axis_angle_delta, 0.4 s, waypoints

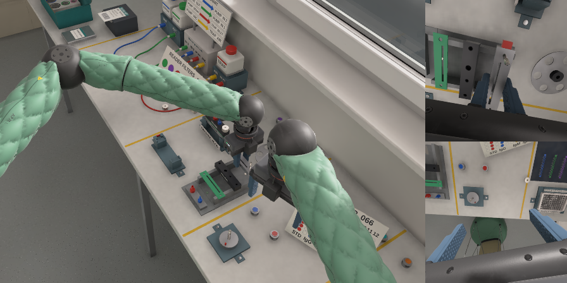R 657 -261 294, 0 0 -100, 0 -100 0, 110. L 863 -28 79, 0 0 -100, 96 -29 0, 23. Camera 154 -476 1072, 53 42 -74, 66 -75 4

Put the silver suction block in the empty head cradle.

right position: -0.1 0.0 0.1; rotation: -0.54 -0.83 -0.17 0.1
left position: -5.9 13.9 1.7; rotation: -0.01 -0.94 -0.35 0.2; gripper: 0.0
